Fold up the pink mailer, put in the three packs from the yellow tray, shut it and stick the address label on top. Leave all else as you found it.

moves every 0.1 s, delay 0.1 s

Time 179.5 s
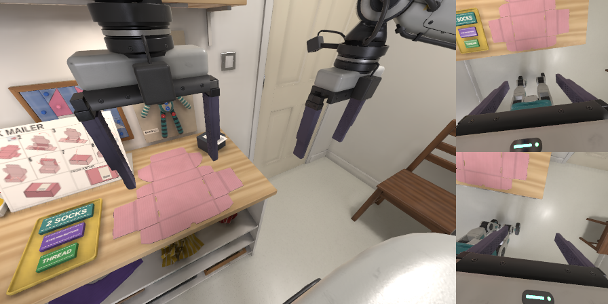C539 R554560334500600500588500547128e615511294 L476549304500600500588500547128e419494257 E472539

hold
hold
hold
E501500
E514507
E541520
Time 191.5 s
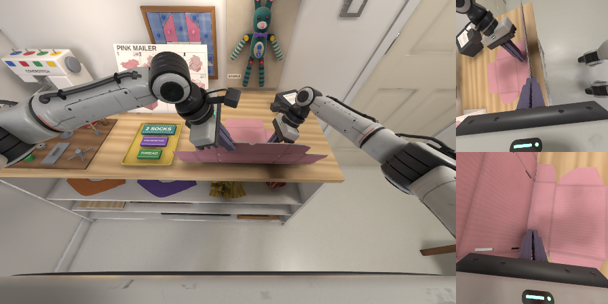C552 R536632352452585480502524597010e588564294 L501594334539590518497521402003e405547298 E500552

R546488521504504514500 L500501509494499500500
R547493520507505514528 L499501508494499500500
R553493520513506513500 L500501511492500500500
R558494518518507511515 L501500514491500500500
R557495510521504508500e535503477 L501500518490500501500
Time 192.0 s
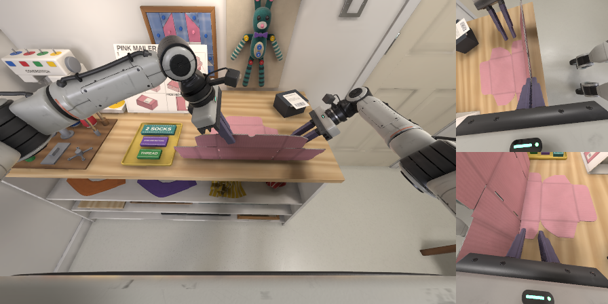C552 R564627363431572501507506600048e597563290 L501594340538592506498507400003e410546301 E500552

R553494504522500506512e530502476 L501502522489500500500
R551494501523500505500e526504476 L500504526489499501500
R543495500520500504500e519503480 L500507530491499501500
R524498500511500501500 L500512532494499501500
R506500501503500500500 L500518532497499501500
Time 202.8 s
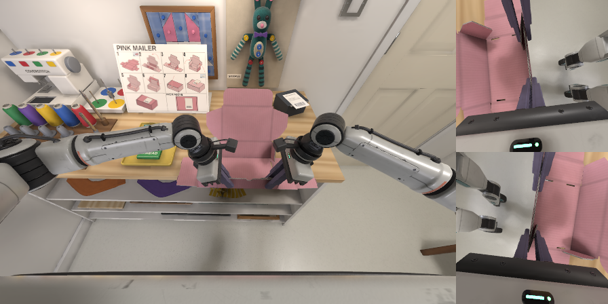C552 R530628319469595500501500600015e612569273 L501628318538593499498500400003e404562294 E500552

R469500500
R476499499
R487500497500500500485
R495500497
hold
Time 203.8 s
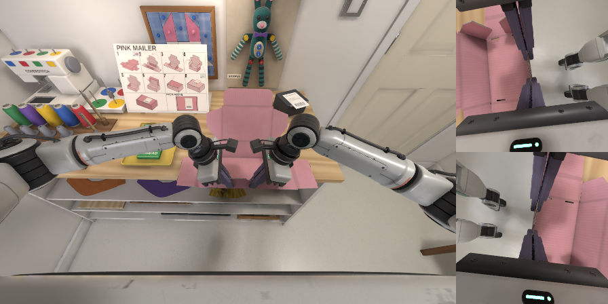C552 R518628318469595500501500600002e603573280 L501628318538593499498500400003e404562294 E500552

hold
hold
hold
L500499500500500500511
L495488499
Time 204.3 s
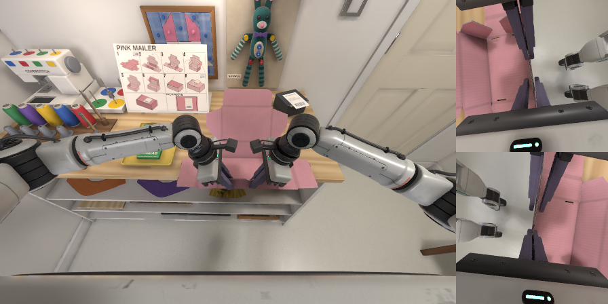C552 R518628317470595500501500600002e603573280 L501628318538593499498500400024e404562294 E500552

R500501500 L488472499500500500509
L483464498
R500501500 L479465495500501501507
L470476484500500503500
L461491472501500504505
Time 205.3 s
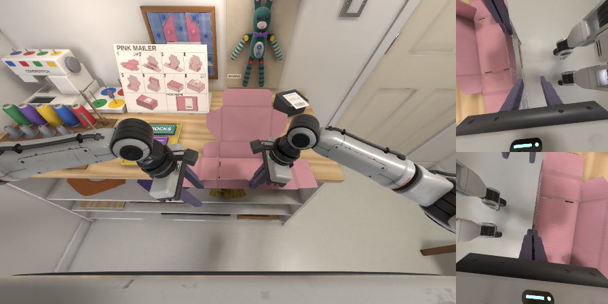C552 R518628318470595500501500600002e603573280 L477622304531595501499502400046e384555281 E500552

L506515534
L510502538499500500500
L517499531499499500503
L524499520
L530499511501500500495
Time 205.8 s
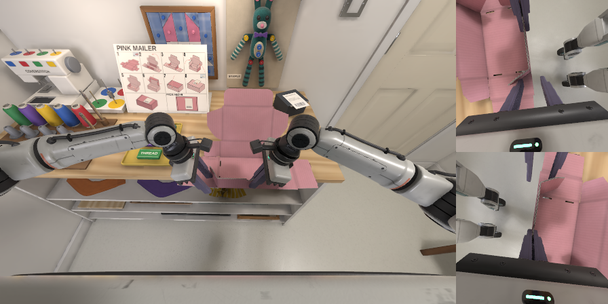C552 R518628318470595501502499600002e603573279 L483628320531595499499499400046e393558288 E500552

L529499502
L525500495500500500467
L518500493
L512500493500500500467
L507500496
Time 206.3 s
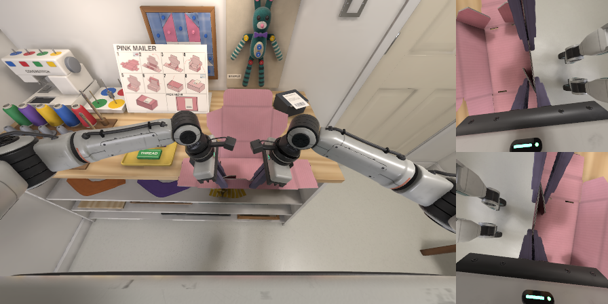C552 R519628318470595500502501600003e603573279 L496628319530595499499500400007e405561294 E500552

hold
L504499498
hold
hold
L503499499500501499513
hold
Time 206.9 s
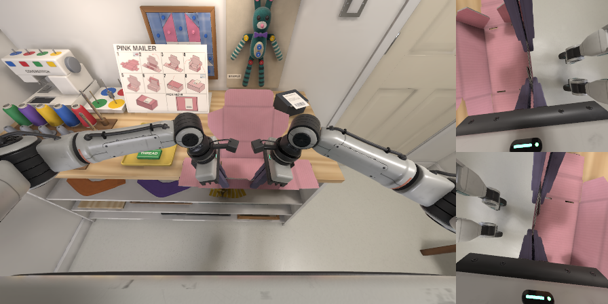C552 R519628318470595500501500600002e603573279 L496628319530595500499500400007e405561295 E500552

hold
hold
hold
hold
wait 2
L500500499499500500514
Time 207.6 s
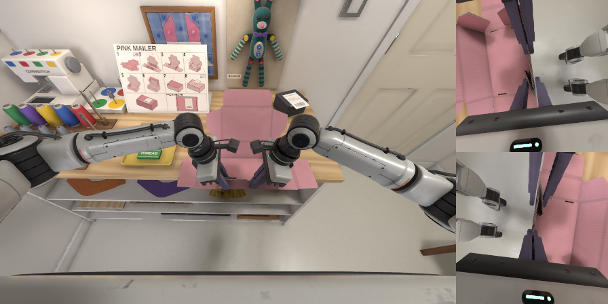C552 R518628317470595500501500600002e603573279 L497628318531595500499501400020e405561295 E500552

L500490497
L501476495501499500500
L494466496504499498500
L483463501507500496504e472481491
L472475514506501490500
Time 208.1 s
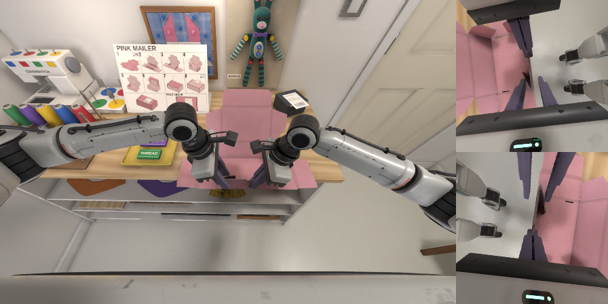C552 R518628318469595500500500600002e603573279 L495617317533594504500504400038e403557295 E500552

L466492530502501484503
L461503539499501480500
L460504541499502479505
L462503542500502480500
L465503544500501481513
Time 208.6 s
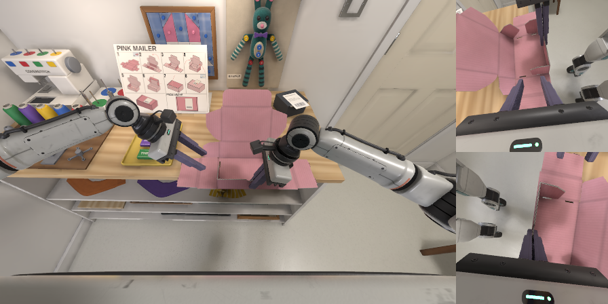C552 R518628318470595500500500600002e603573279 L476613335561579505500507400046e382557279 E500552

L474504547501501484500
L487506552502501489514
L497506551503501493500
L502505547503501495500
L507508542503500496506
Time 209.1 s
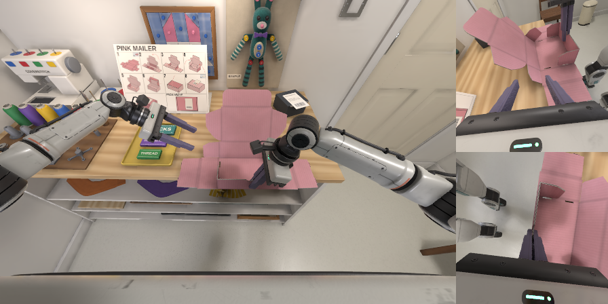C552 R518628317470595500500500600002e603573279 L466616361579562505500509400073e392565284 E500552

L518514535
L529522527502499500500
L537526516503498501500
L535524503502498502500
L519510483498499501500e483511490
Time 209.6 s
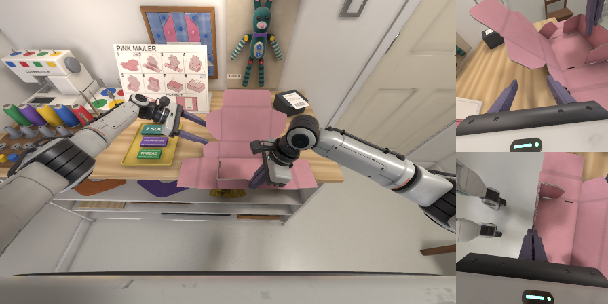C552 R519629317470595499502501600003e603573279 L479626376580559510503513401077e418567297 E500552

L509499462493502500500e461509482
L504497457491503500500
L508499464490502499500
L517504472490501499500
L523506481491500500500
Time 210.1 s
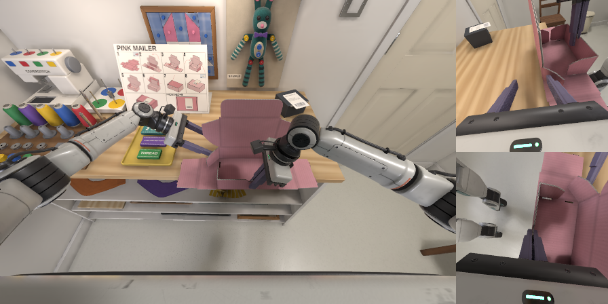C552 R518628317469595500500500600002e603573279 L484626359581559500500499400078e405570290 E500552

L526504489494501500469
L528502496
L523501500499500500460
L511500501500499500460
L503499500501500500460
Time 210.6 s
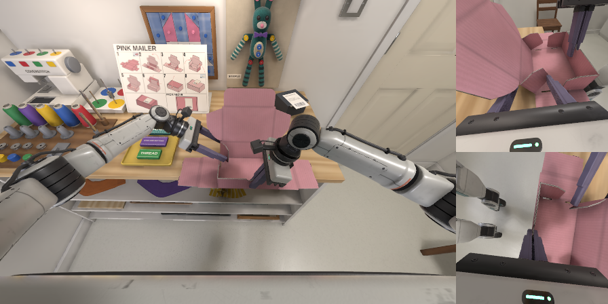C552 R518628318469595501502500600003e603573279 L496628355581559495500491400067e411572291 E500552

L500500500500500500469
hold
L501500500
hold
hold
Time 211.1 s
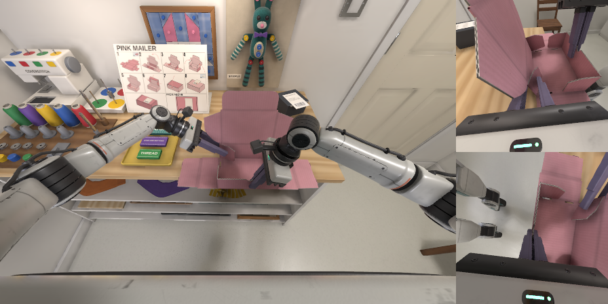C552 R518628318469595500501500600002e603573279 L497628355581558495500491400026e411572291 E500552

L500501499501500500490
L501501497501500500490
L502501495501500500492
L503501494e494499498
L502501496501500500495
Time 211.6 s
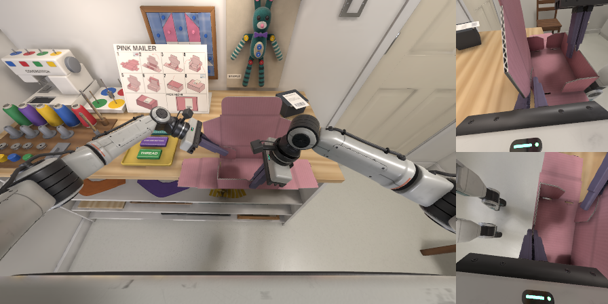C552 R518628318469595500501500600002e603573279 L497628353581558495499493400009e410573291 E500552

hold
L502501499500499500500
hold
L502501500
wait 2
R499500500500500500513
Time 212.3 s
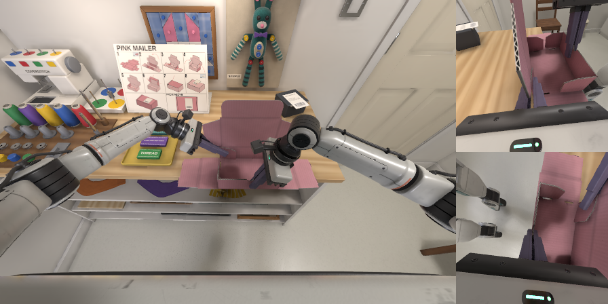C552 R519628318469595500501500600002e603573279 L497628352581559495499493400007e408572290 E500552

hold
hold
hold
R501493500500500500518
R505478498501500500500
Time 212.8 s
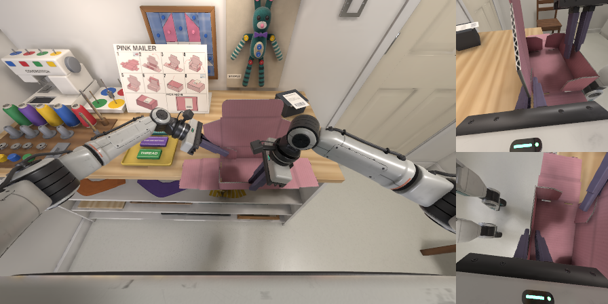C552 R518627317469595500501500600034e603572279 L498628352581558496500493400006e408572290 E500552

R509466497504502501500
R513464498509507504500
R514472503513514507500
R512487510514522511500
R511497515513527515504
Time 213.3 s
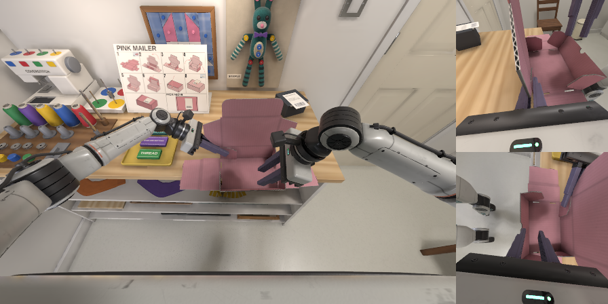C552 R524612318464591521517485597034e613567274 L497628352581558496500493400006e408572290 E500552

R512499517513528516500
R512499517514528516505
R512500516514528516500
R513499516513529516500
R514498516514529516500
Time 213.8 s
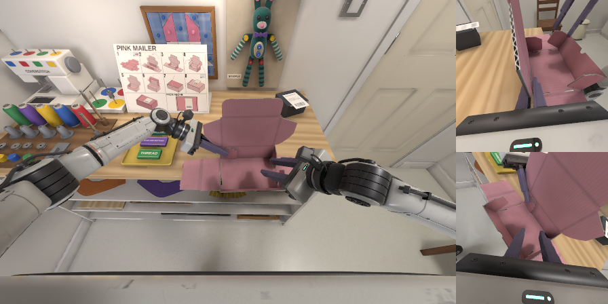C552 R531612327462569562569477568039e623571252 L497628352581558496500493400006e408573290 E500552

R516498516514529516504
R517498516514529516500
R518499515514529516500e466542469
R519500514514530516500e459541470
R516499510511524512500
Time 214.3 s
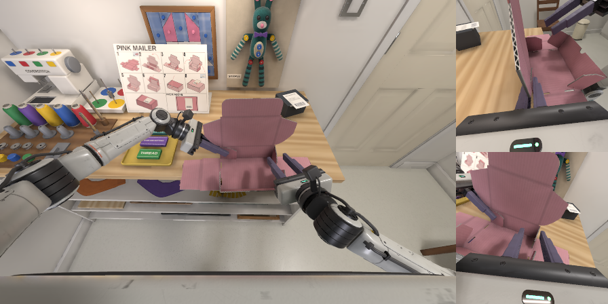C552 R539611335488540591598493517043e612589234 L497627352581558496500493400006e408572290 E500552

R508499504506512506500
R503500502502504501500
hold
hold
R500500500
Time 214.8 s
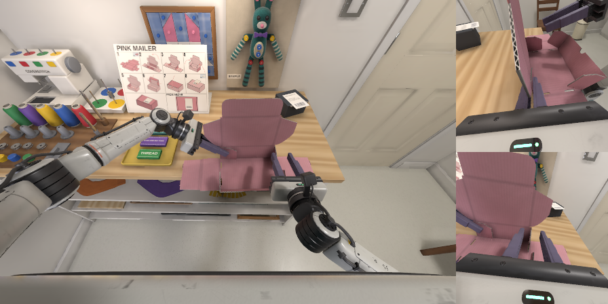C552 R543611337501532595600500499043e602598228 L497628352581558496500493400006e408573290 E500552

R500502500
R502517502501498500500
R504534503501496500500
R504538503
R501533503500499500493
R499522507499499500500
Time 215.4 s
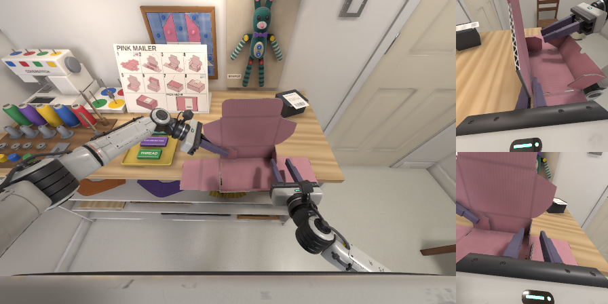C552 R544623338497531595600500503043e603597225 L497628352581558496500493400006e408573290 E500552

R499510513498500500485e498502513
R499502517496501500500
R498500516495502500492 L500501500500501501500
R498501514495503500500 L501501501
R499501511495503500494 L501501501500501500500
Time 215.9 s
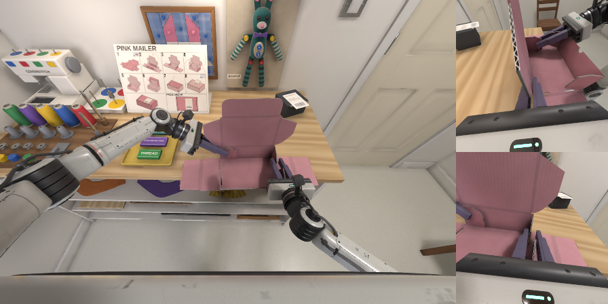C552 R543629345498537593600500501020e599600233 L497628352581559495499493400006e409572291 E500552

R499501506
R499500501499502500500
hold
hold
hold
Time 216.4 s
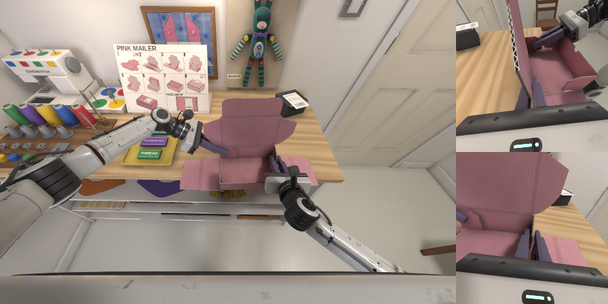C552 R543629347501540592600501499014e598600235 L498628353581558495499493400006e409572291 E500552

R500501501500501500486
hold
hold
hold
R501500501
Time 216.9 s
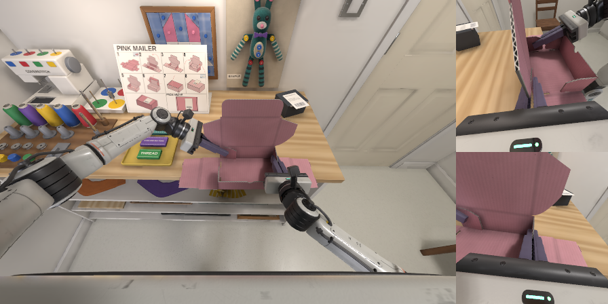C552 R543629347500540591600501499002e598600235 L497628353581558495499493400007e409572291 E500552

R501501501
R501502501
hold
hold
L500500500
hold
hold
hold
L500500500500500500513
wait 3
L500500501
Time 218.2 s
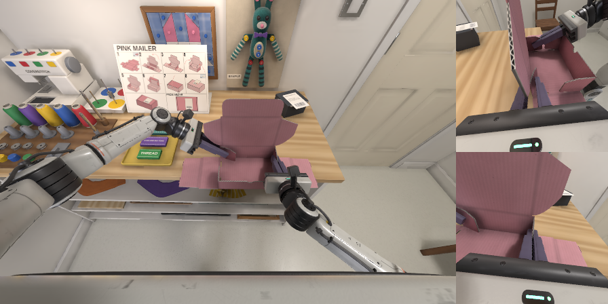C552 R543629347502540591600500498002e598600235 L497628352581558494498493400020e409572291 E500552

hold
L499495501501500500511
L496481502504499500500
L487470503507498499505
L469471503
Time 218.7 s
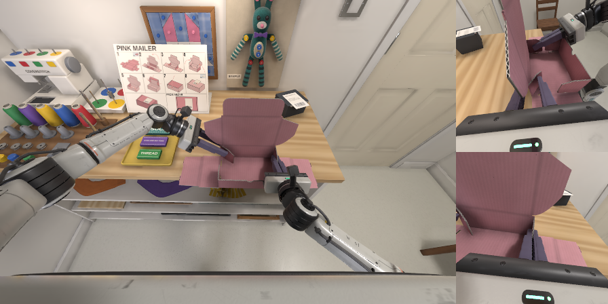C552 R543629347502540592600500498002e597601235 L496622353581559498499497400036e407571290 E500552

L452480501501499500500
L443489498499498504500e468485486
L443497493497495509485e466481483
L455503486495488514500e465480478
L468508479493481517474e466478475
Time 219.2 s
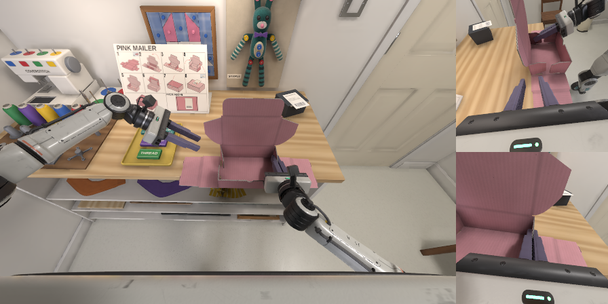C552 R543629347502540591600500498002e597601235 L469615351575566504507498400036e389564282 E500552

L474509476493477518500
L475511475494475517489
L477514473496473514500
L479516473500472511500
L482517475506472507500
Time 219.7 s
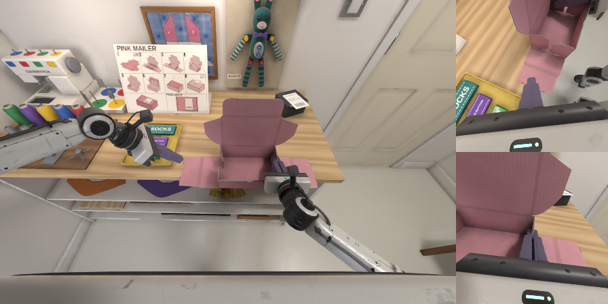C552 R543629347502540591600500498002e597601235 L453622336541586528557500418000e371552266 E500552

L485517476509474504500
L486517477511475503500
L486517479512476502500
L492523485514481502500
L500535493516489503500
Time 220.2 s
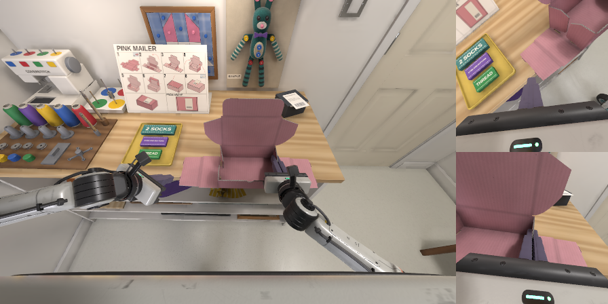C552 R543629347502540591600500498002e597601235 L446631324519580557585516450000e368557255 E500552

L513535498515495503500
L524523500511498503500
L527506500507499502500
L521491500503500500500e512512510
L513480501499501497500
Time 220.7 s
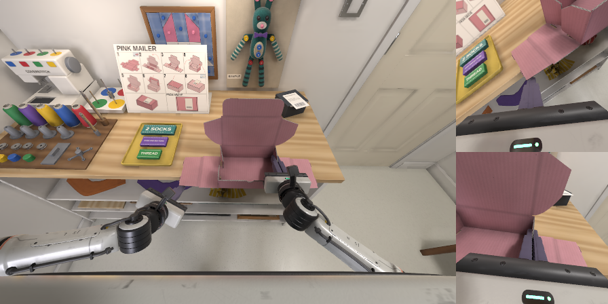C552 R543629347502540592600500498002e597601235 L456643323511567573588528461000e378577254 E500552

L506474502496501495500
L503471501492502493500
L505468501488503492500
L512465502485504491500
R499502499500498499500 L520463502483505491500
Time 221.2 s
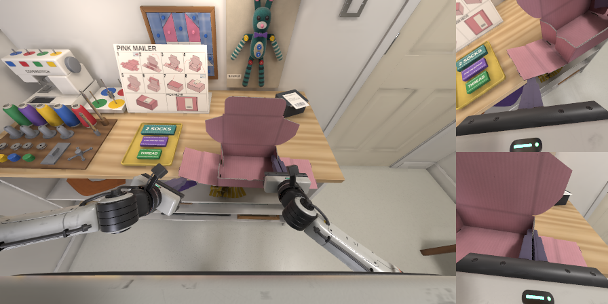C552 R543629347503540591600501496002e596601235 L460627323522575562589511455000e374569258 E500552

L529463502485506491500e505480527
L538466503489505492500
L544474504493501492500
L546483505496495492500
L542490505500492494500
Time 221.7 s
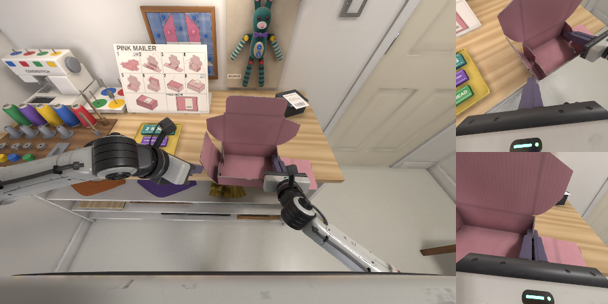C552 R544629348505540591600500494003e595602235 L478610323537583542586487450000e380562273 E500552

L535496506504494497500
L525498506505496501514
L512498505505497505500
L505503511503500504540
L502514522501504500540e497497499
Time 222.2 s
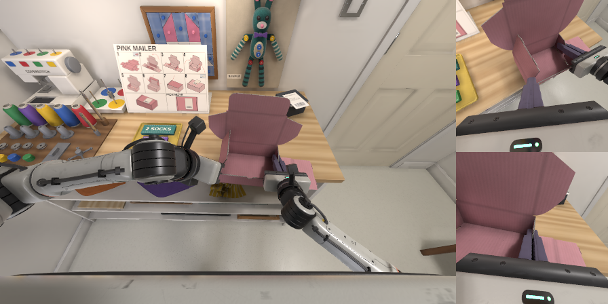C552 R544629348505541591600500494003e595602235 L491609324532581549589491456010e395569284 E500552

L500516524501504498540
L499508516501501498500
hold
L500501505501499500500
L502508506501497499504
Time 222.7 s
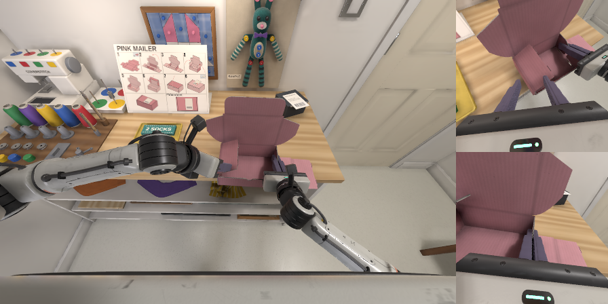C552 R544629348505541591600500494003e595602235 L492613330537581546586489451061e394568283 E500552

L506517508500492496500
L508523508495479491486
L507526505487462486500
L504525503488463491478
L500523504495480506500
